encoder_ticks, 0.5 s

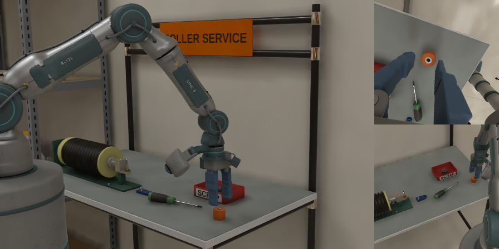R joints 48 54 92 0 33 -117, 436 -443 64, 0 0 -100, -93 36 -1, 48. Torso joints 353. Base. Camera -960 -971 573, 90 40 -18, 40 -92 -2
2588,2668,3089,2049,2429,719,48,353,0,0,2048

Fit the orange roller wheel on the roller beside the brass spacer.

2591,2674,3086,2050,2428,717,48,352,0,0,2048
